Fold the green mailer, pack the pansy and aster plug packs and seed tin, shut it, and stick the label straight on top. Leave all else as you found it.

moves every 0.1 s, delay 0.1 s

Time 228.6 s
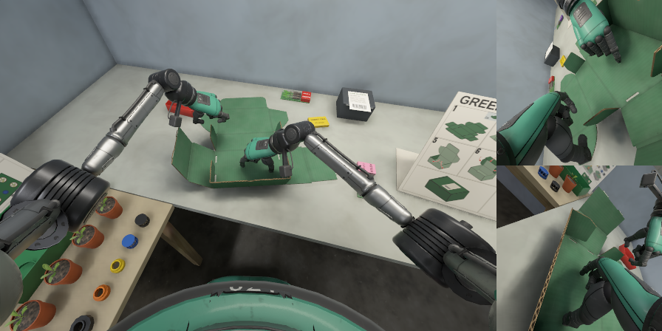C555 R502637346503599511402500521056t515498624i515594626m506544574r490540566l479539559e575585272 L465617383488594531401493485027t516483607i516424608m507457574r490460566l479461560e421572289 E501551

Ri501506499
hold
Ri501506499
Ri501507499 L499507502t501494500i501505500
L499516502
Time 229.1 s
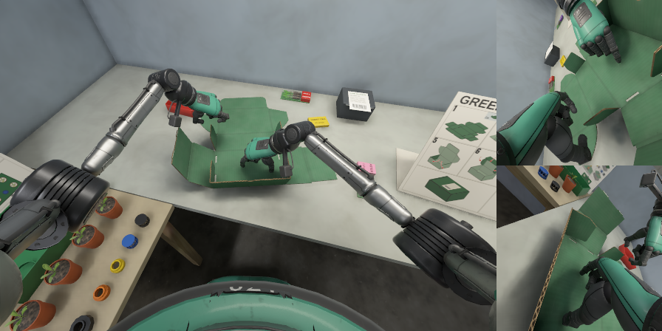C555 R502637346503599511402500521056t515498624i515594626m506544574r490540566l479539559e575585272 L465617383488594531401493485027t516483607i516424608m507457574r490460566l479461560e421572289 E501551

L500520501i501505500
Rt500501500i501505499 L500516501i500505500
Rt500506501i500498500m500500499r500500499l500500499 L499512502i500505500
Rt500510501i500493501m500500497r500500497l500500497 L499511502i500505500
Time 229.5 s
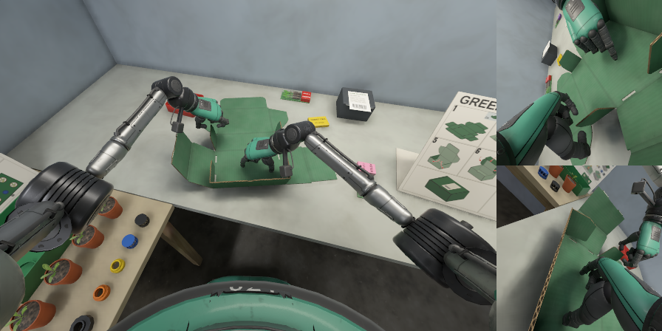C555 R502637346503599511402500521056t515498624i515595626m506544574r490540566l479539559e575585272 L465624383489594531401493485018t517477607i517431608m507457574r490460566l479461560e423573288 E501551

Rt501511501i501491501l501500497 L499508502t500497500i500505500
Rt501508501i501494501m500500497r500500497 L499505502t501496500i501505500
Rt501504500i501496500m500500497r500500497l501501498 Lt501496500i501505500
Rt501500500i501498500m500500497r500500497l500500498 Lt501496500i501505500
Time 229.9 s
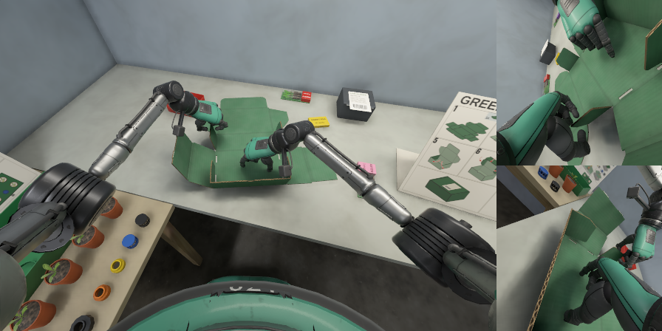C555 R502637346503599511402501520050t514503625i514592626m506544570r490540563l479539556e575584273 L465626383489594531401493485011t517474607i518437608m507457574r490460566l479461560e423574288 E501551

Rt501499500i501500500m500500497r500501498l500501498 Lt500496499i500505500
Rt501498500i501500500m500500499 Lt500496499i500505500
Rt501497500i501501500m500500501r500501501l500500501 Lt500496500i501505500
Rm500500502l500500502 L501501501t500497500i501505500
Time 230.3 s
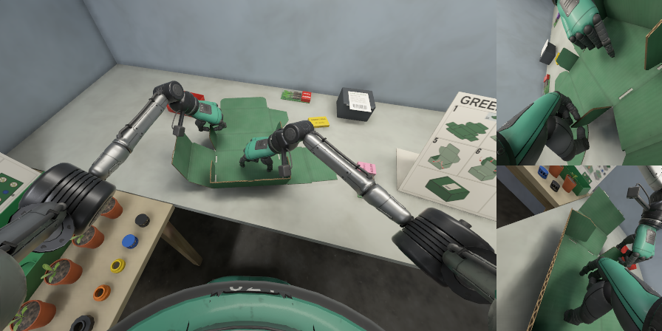C555 R502637346503599511402501520050t515503625i515592626m506544568r490541560l479540554e575584273 L465626383489594531401493485003t518468606i518443608m507457574r490460566l479461560e423574288 E501551

Ri500502500m500500503r500500502 Lt500496500i501505500
Rt500497499r500500502l500500502 Lt500496500
Rm500500502 Lt500496500
R503514500i501502500r500500502l500499502 Lt500497498i500504497
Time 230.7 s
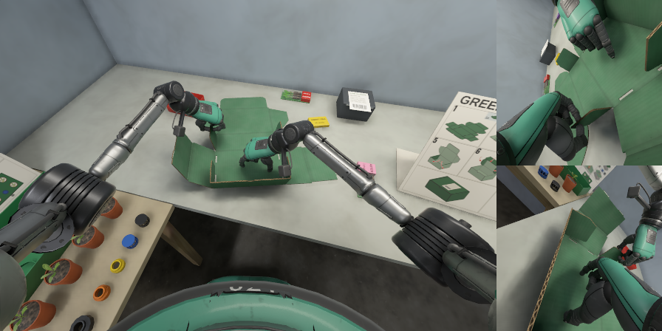C555 R502637346503599511402501520053t515500625i514593625m506544571r491541563l479540557e575584273 L465626383489594531401493485000t518465607i519448609m507457574r490460566l479461560e423574288 E501551

Rm500500501 Lt501490493i502511492m500500498r500499498l500499498
Rm500500501 L500501501501500500500t502484489i504517487m500500497r500500497l501500497
L501495494504500501500t502482488i504518486m500500497r500500497l501499497
Rm500500501 L502489485506500501500t503481489i505519486m500500497r500500497l501499497
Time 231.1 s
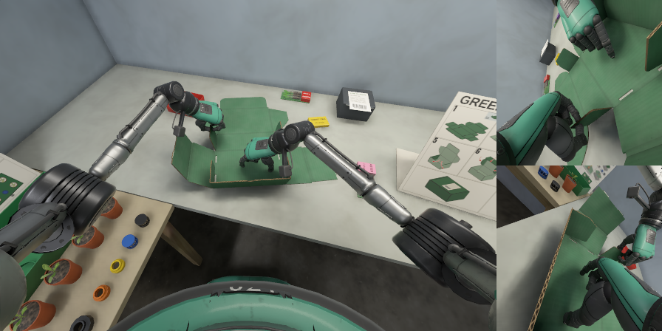C555 R502637346503599511402501520054t515499624i515594625m506544572r491541564l478539558e575584272 L466625383489594533401493485000t518464606i519448608m507457572r490460564l479461557e422575286 E501551

L502488479507501501500i504519486m500500497r500500497
L503491477508501501500m500500497r500500497l500500498
L504495475508501502500t502483488i505519484m500500497r500500497l500500498
L504499472507500502500
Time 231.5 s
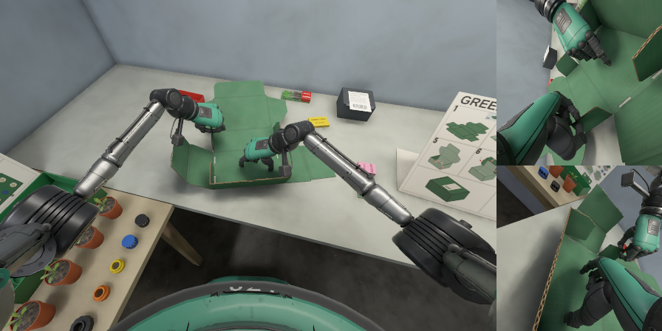C555 R502637346503599511402501520055t514500624i516596625m506544573r491541564l478539558e575584272 L467621375488589544401494485000t518462606i519449609m507457568r490460560l479460555e413581276 E501551

L504504471507500501500m500500497r500499497l500499498
L503509472507501501500
L502514473507501502500
L501516474507501502500m500499498r500499499l500499499
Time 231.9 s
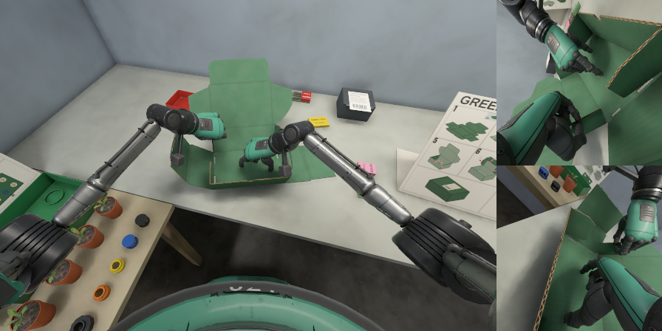C555 R502637346503599511402501520056t513500624i515597625m506544573r491541564l478539558e575584273 L468620365486583554401494485000t517463606i519449608m507457565r490459557l478459552e407584266 E501551

L501519476507501502500
L500519481506501501500
L500514490i504518486m500499499r499499499l500500499
hold
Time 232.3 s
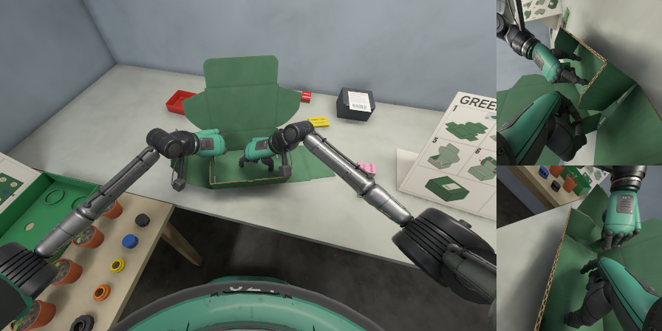C555 R502637346503599511402501520056t513499624i515597625m506544573r491541564l478539558e574584273 L468625356486577562401494485000t518463606i519449608m507456563r490458556l478458551e403587257 E501551

hold
hold
R501488501499500497500
R501464502500500498500
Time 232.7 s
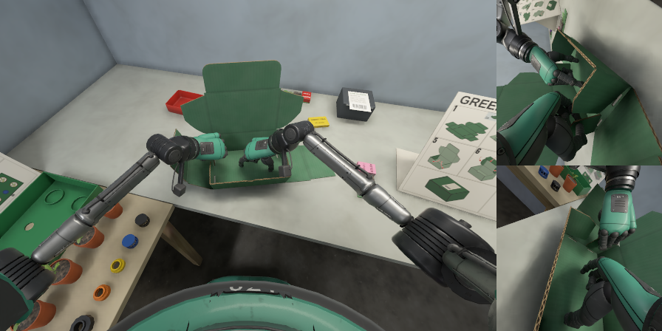C555 R503636346504599510402502520056t514499624i515597625m506544573r491541564l478539558e575584272 L469625356486577563401494485000t518463606i519449608m507455563r490458556l478458551e403587256 E501551

R502445505506498500500t501499500i500499500m500500502r500500502l501500501
R508448503510496500500
R514465502516493500500i500501500m500500501l500500501
R519482502521491499500
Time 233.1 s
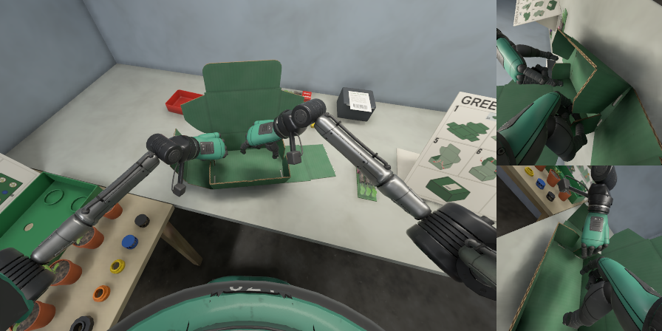C555 R505616348503597525401499515056t515498624i515596625m506544575r491541566l479539559e582581272 L469625356486577563401494485000t518463606i519449608m507455563r490458556l478458551e403587256 E501551

R522494502523490499500
R523497503523490499500
R523499503523490499500
R523499504524491499500
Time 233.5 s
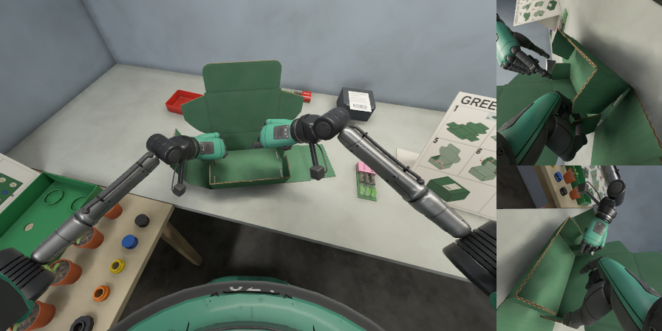C555 R514614350498584555400498501057t515498624i515596625m506544574r491541566l478539559e593580262 L469625356486577563401494485000t518463606i519449608m507455563r490458556l478458551e403587256 E501551

R523500504524491499500
R522500503522491499500
R515500502514494499500
R506500502
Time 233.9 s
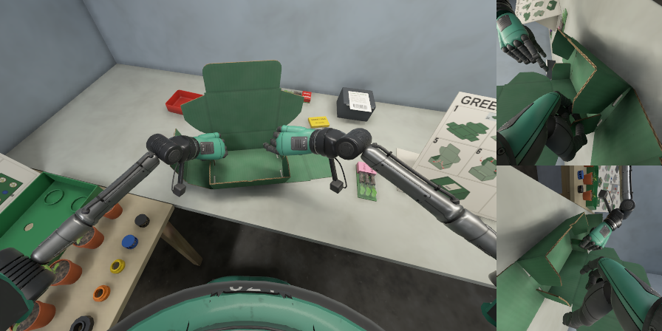C555 R523613351492564576401500489057t515498624i515596625m506544574r491541566l478539559e602576254 L469625356486577563401494485000t518463606i519450608m507455563r490458556l478458551e403587256 E501551

hold
hold
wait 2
R499501501
hold
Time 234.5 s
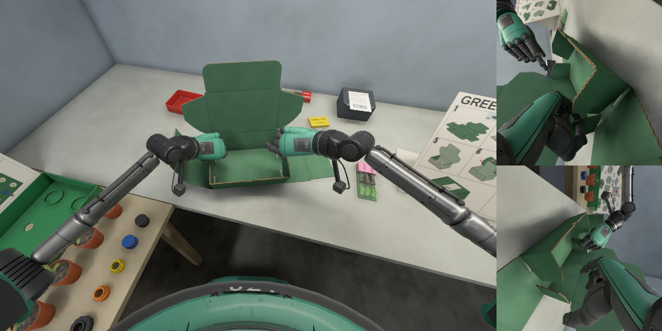C555 R523613352491564576401500489057t515498624i515596625m506544574r491541566l478539559e602576254 L469625356486577563401494485000t518463606i519450608m507455563r490458556l478458551e403587256 E501551

hold
hold
Rt500499500
Rt500497500i501503500m500501511r499500503l501500501
Rt500494500i504506500m498514535r499501525l501498514
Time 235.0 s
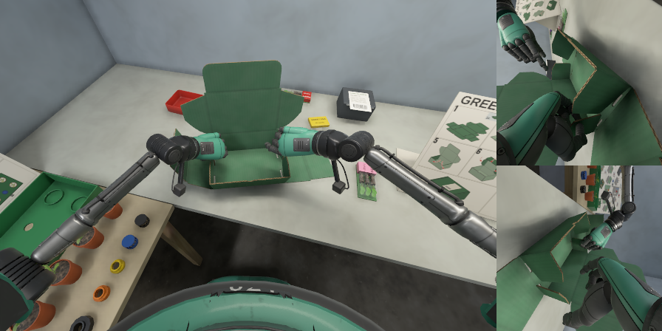C555 R522613352491564576401500489058t515497624i515597625m506543577r490541567l479539560e602576254 L469625356486577563401494485000t518463606i519450608m507455563r490458556l478458551e403587256 E501551

Rt500492499i505507499m498537546r497525550l499510538
Rt500493499i504506499m498557536r497553550l494540546
Rm500541515r498562527l490562527
Rm500523502l494552504
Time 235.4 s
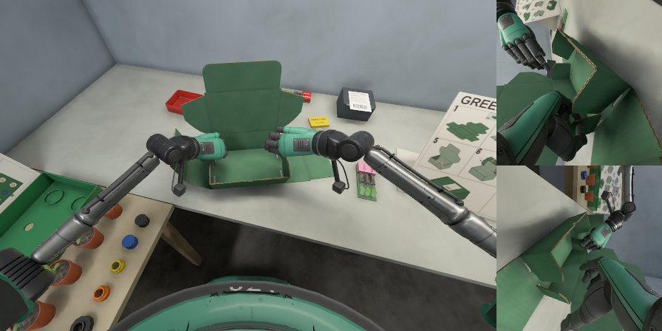C555 R523613352492564576401500489096t515488623i520606624m504595626r487588624l473576609e602576254 L469625356486577563401494485000t518463606i519449608m507455563r490458556l478458551e403587256 E501551

Rm500511499r501519498l500524495
Rl502507497
R500507501t500505501i500495501m500492500r500496499l501493503
R501519501t500511501i500489501m500488500r500489499l500493503
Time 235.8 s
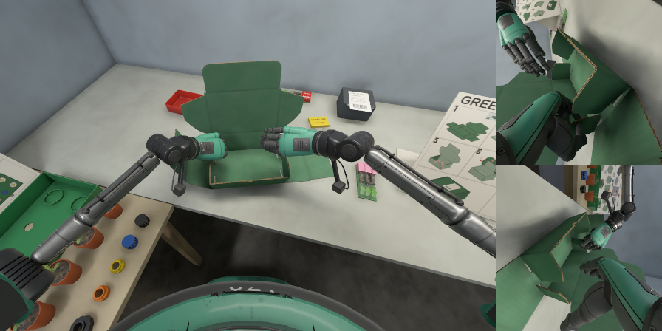C555 R523614352492564576401500489096t515489623i520604625m504603625r488605622l473599605e602577254 L469625356486577563401494485000t518463606i519449608m507455563r490458556l478458551e403587256 E501551

R501529501t500514501i501488501m500488500r500489499l500492503
R501533501500501500500t500513500i501488500m500489500r500489500l500492502
R501530501t500512500i500488500m500488500r500487500l500488502
R500526500t500513500i500489500m500488500r500487500l500485501
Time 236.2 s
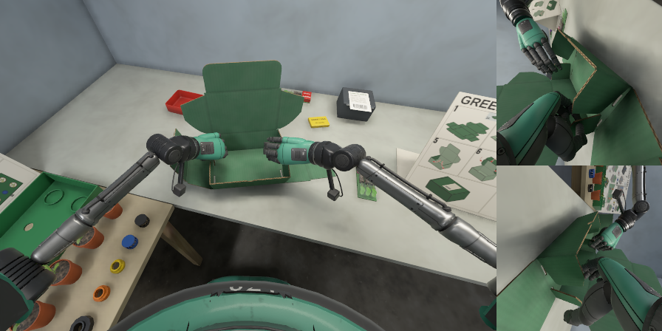C555 R523626352492564576401500489066t515506624i521587625m504586625r488589622l473586609e600579253 L469625356486577563401494485000t518463606i519449608m507455563r490458556l478458551e403587256 E501551

R500520500t500512500i500488500m500488500r500488500l500487500
R501516501t500511500i500488500m500488500r500488500l500496500
R500511503t500510500i500490500m500495500r500490500l500496500
R499507506500500500500t500502500m500496500r500495500
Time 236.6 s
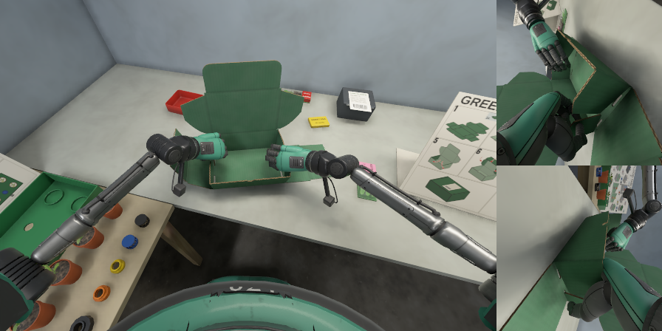C555 R523632352492564576401500489037t515520624i521573626m504572625r488573621l472575609e598581253 L469625356486577563401494485000t518463606i519450608m507455563r490458556l478458551e403587256 E501551

R499505509t500503500i500497500r500497500
R500505510i500498500r500499500
R500505510t501510498i500494499m500497499
R500505510t501516496i500491498m500495499r500494500l500494500
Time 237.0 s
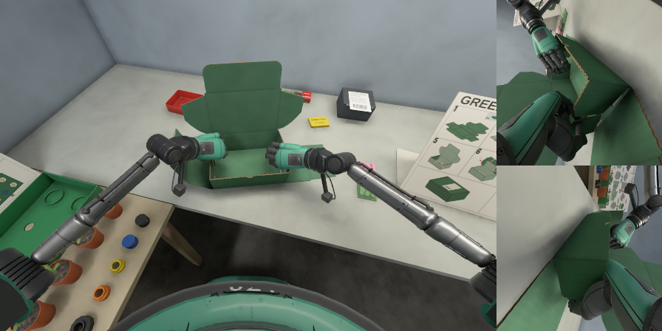C555 R523632356492565576401500490030t515524624i521568625m504570625r488570621l472572609e596581256 L469625356486577563401494485000t518463606i519450608m507455563r490458556l478458551e403587256 E501551

R500505508t499500500i500502500m500501500r499500500l500501500
R500504505t499494502m500502501r500501500l500502500
Rt499490502r500503500l500503500
Rt500494501
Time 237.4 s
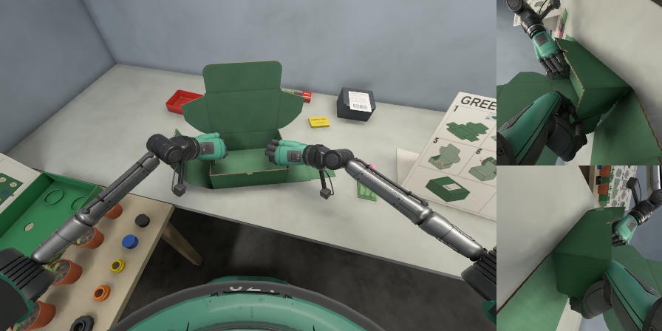C555 R523633358493565576401500490031t515524624i521570625m504570626r488570622l472572609e595581258 L469625356486577563401494485000t518463606i519450608m507455563r490458556l478458551e403587256 E501551

hold
Rt500499500i500499500m500498499r500499500l500499500
Rt500502500i500495500m500494500r500495500l500495500
hold
Ri500495500m500495500r500495500l500495500
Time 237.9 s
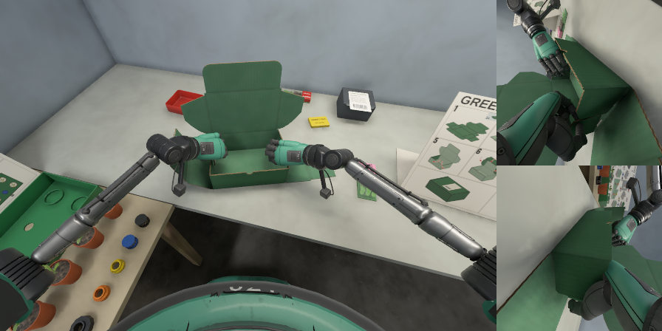C555 R522633358492565576401500490030t515522625i521567625m504566625r488567622l472569609e595581258 L469625356486577563401494485000t518463606i519450608m507455563r490458556l478458551e403587256 E501551

Ri500495500m500494500r500495500l500495500
Ri500495500m500494500r500495500l500495500
Ri500495500m500495500r500495500l500494500
Ri500495500m500494500r500495500l500494500
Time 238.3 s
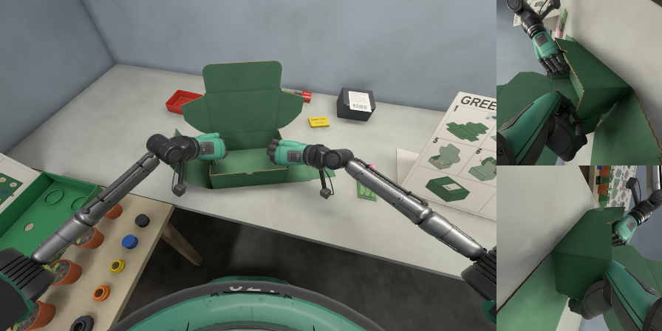C555 R522633358492565576401500490022t515523625i521561625m504559626r488561622l472563609e595581258 L469625356486577563401494485000t518463606i519449608m507455563r490458556l478458551e403587256 E501551

Ri500495500m500494500r500495500l501494500
Ri500495500m500494500r500495500l501494500
Ri500494500r500495500l500495500
Rt500505500i500497500m500499500r500494500l500495500
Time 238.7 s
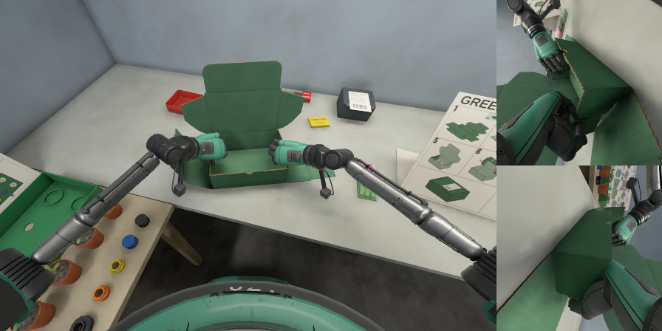C555 R522633358492565576401500490016t515523625i521555626m504552626r487555622l473555609e595581258 L469625356486577563401494485000t518463606i519449608m507455563r490458556l478458551e403587256 E501551

Rt501515497i499495498m500498498r500494500l500496500
Rt502527492i499491495m501495497
Rt504534485i499485492m501492495
Rr501494497
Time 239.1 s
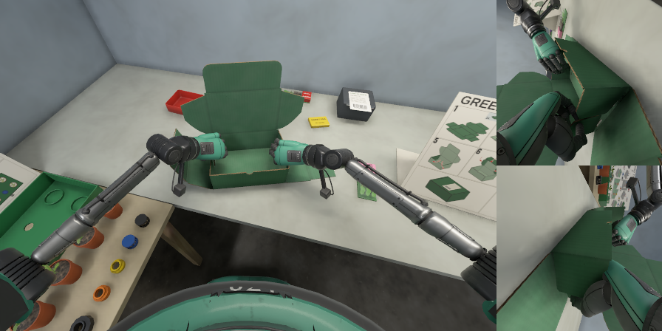C555 R522633358493565576401500490000t515535623i520548623m504550624r487550622l472551609e595581258 L469625356486577563401494485000t518463606i519449608m507455563r490458556l478458551e403587256 E501551

Rt504528487i500485493m500490495r502493496l500498500
hold
R501503499
Rm503491496r501495497l501498499
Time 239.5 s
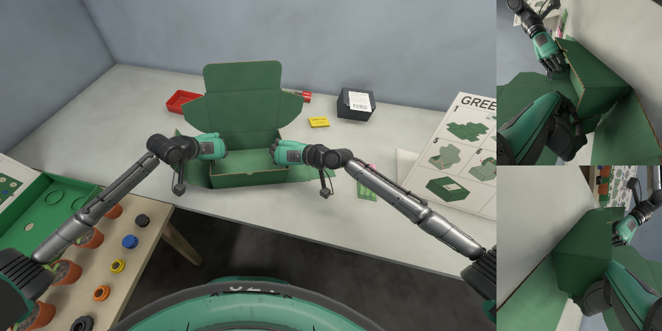C555 R522633358493565576401501490000t515536622i520548623m502549624r488549622l472550610e595581258 L469625356486577563401494485000t518463606i519450608m507455563r490458556l478458551e403587256 E501551

hold
hold
hold
Rm500491495r500496498
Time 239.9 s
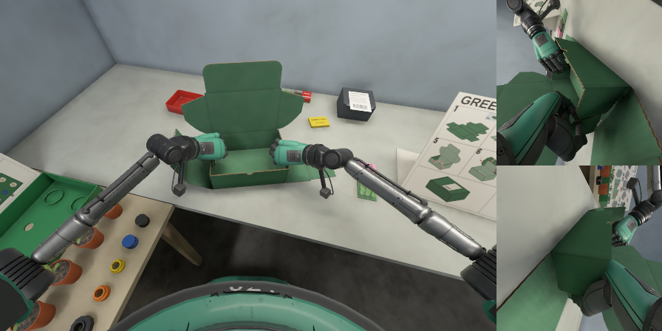C555 R522633358493565576401501489000t515536622i520547623m505549625r488549621l472549609e595581258 L469625356486577563401494485000t518463606i519450608m507455563r490458556l478458551e403587256 E501551

hold
hold
Lt501483489i503516488r500499500
L499504501t500492496i501508495
L499503501t500501500i500501500r500501500
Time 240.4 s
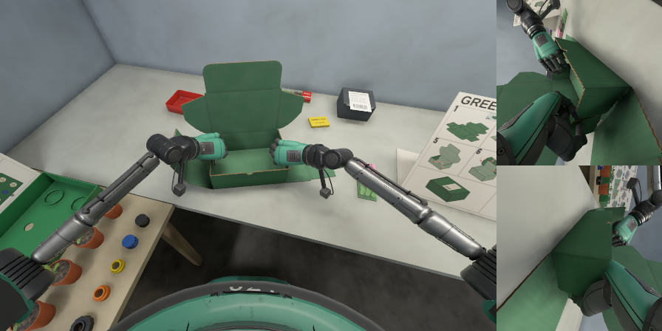C555 R522633358493565575401501489000t515535622i520547623m502548624r487549621l472549609e595581258 L469625356486577563401494485000t518463606i520449608m507455563r490457556l478458551e403587256 E501551

L500502501500500500500i500499500r500501500
Rm503490495l500499500 Lt500502500i499498500
L501500501t500502500i499497500
L501498500t500504501i499496500
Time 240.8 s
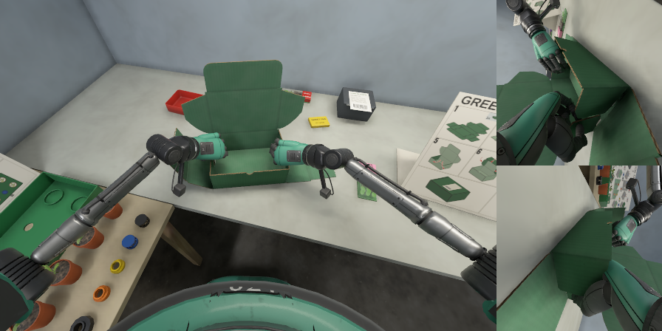C555 R522633358493565576401501489000t515535622i520547623m502548624r488549621l472549609e595581258 L469625356486577563401494485000t518465606i520448608m507455563r490458556l478458551e403587256 E501551

L501495500t500509500i498488500m500501505r500501504l501502504
Rm503490494r500498499l501499499 L500490498t499512501i498484500m500502507l500501503
R501503500502500501500 L500483497t498515502i498482500m499502507r500501507l501502505
R501503500503500501500 L500472494499500500500t498510501i498487500m499500506
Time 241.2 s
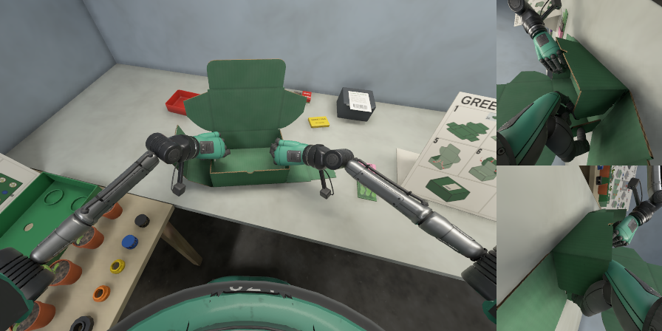C555 R522633358492565576401500489000t515536622i520548624m503548625r487548621l473548609e595581257 L469622355486577563401494485016t517477607i517434608m507457568r490459560l478460554e402586256 E501551

R501502501503500501500 L499464493497500499500t499504499m500500504r500500504l500500502
L493460494489498498500m500499503r500500502l500500502
R501503501502500500500r501498500l499500500 L487462495481497497500r500500502
L484466495477497496500t500499500m500500501
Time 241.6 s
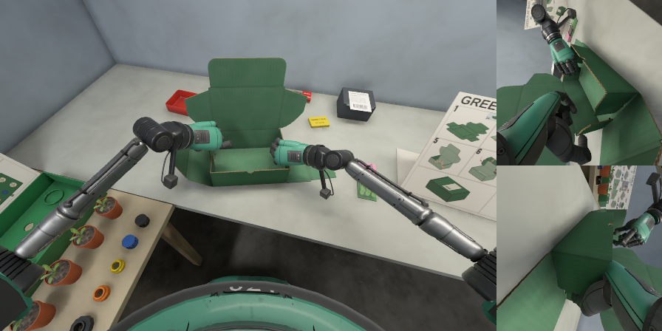C555 R522632358492563577401500489000t515536622i520548624m503548625r487548621l473547608e595581257 L467608352486582555401494484028t516483607i516424608m506456573r490460564l478461557e399581261 E501551

L483473495476497496500r500500501l500500502
L483480495475497496500
L483485495475497496500l501500501
Rm502489493l501500500 L483488494476497496500
